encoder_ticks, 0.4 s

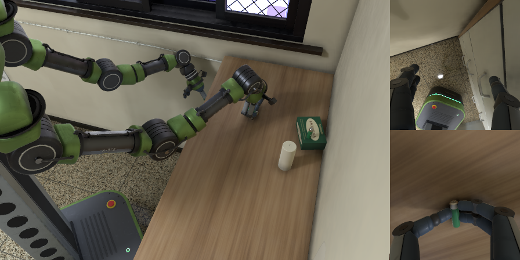R joints -6 49 59 13 -70 160, 792 -125 866, 1 0 -100, -90 -43 0, 8, tips 0 -13 128, 12 12 130, -12 13 130. L joints 7 38 44 42 -72 95, 715 224 658, 5 -2 -100, 39 -92 4, 126, tips 0 75 145, 12 -74 147, -12 -74 147. Torso joints 492. Camera 241 -862 1869, 24 59 -77, 90 -44 -5
1982,2611,2721,2198,1249,3872,8,0,-13,128,12,12,130,-12,13,130,2128,2484,2551,2530,1234,3133,126,0,75,145,12,-74,147,-12,-74,147,492

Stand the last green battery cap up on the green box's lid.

1984,2600,2797,2201,1216,3833,0,0,-7,125,12,7,127,-12,8,128,2128,2483,2553,2529,1233,3134,126,0,75,145,12,-74,147,-12,-74,147,492
